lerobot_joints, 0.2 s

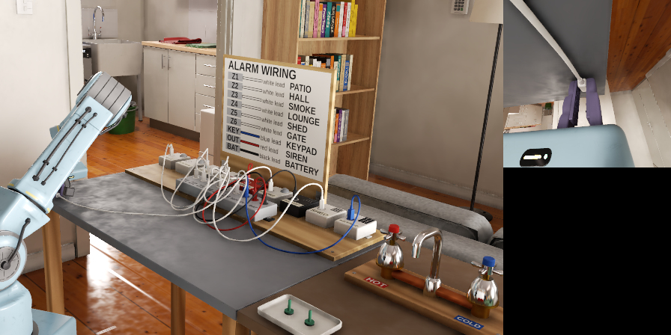R joints 20 49 56 101 -53 37 -18, 596 216 795, 21 37 -90, -88 48 -1, 11. Torso joints 356. Base. Camera -759 -726 1344, 93 25 -28, 27 -96 4
{"j1.pos": 19.7, "j2.pos": 48.6, "j3.pos": 56.3, "j4.pos": 101.3, "j5.pos": -53.3, "j6.pos": 37.5, "j7.pos": -18.4, "grip.pos": 15, "t1.pos": 356.4, "forward.pos": 0.0, "left.pos": 0.0, "turn_left.pos": 0.0}

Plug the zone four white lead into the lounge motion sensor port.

{"j1.pos": 20.6, "j2.pos": 47.1, "j3.pos": 58.2, "j4.pos": 100.2, "j5.pos": -52.2, "j6.pos": 40.5, "j7.pos": -21.1, "grip.pos": 0, "t1.pos": 356.4, "forward.pos": 0.0, "left.pos": 0.0, "turn_left.pos": 0.0}
